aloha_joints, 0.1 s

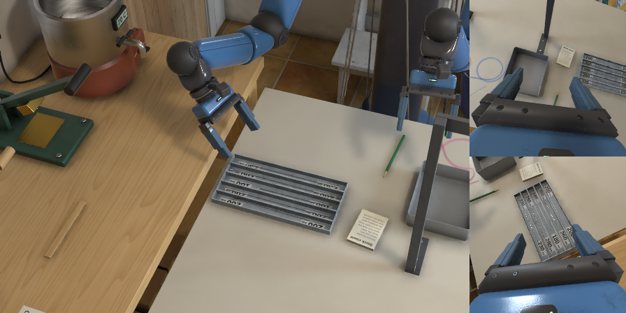R joints 23 33 85 45 -112 108, 616 -290 144, 24 61 -76, 93 -36 0, 94. L joints -19 13 131 -13 -107 -168, 536 110 198, 63 2 -78, 3 -100 0, 94. Torso joints 615. Camera 1756 120 1453, -62 -23 -75, -29 96 -5
[-0.333, 0.233, 2.288, -0.234, -1.867, -2.928, 1.00, 0.408, 0.578, 1.488, 0.779, -1.960, 1.881, 1.00, 0.615]

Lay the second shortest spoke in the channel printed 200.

done
